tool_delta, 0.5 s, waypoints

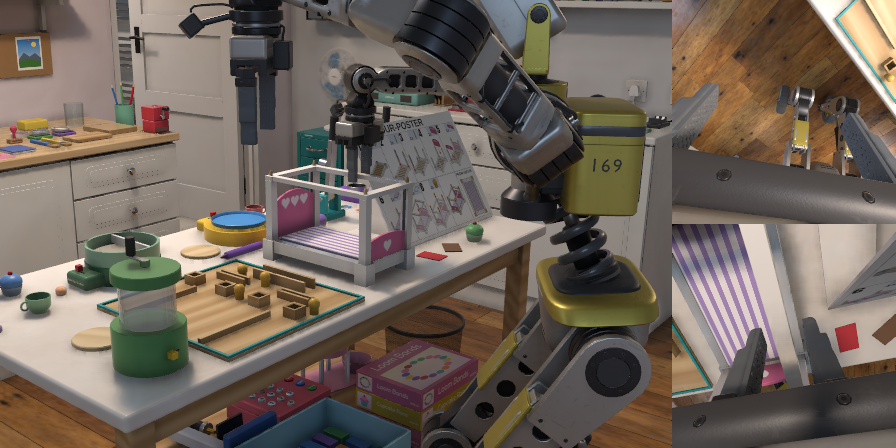R 52 396 1792, -1 100 1, 65 0 76, 34. L -102 180 1105, 0 100 0, 11 0 99, 110. Base. Camera 580, 0 27 96, 100 0 0

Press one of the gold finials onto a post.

R500495478500500499508 B500500500
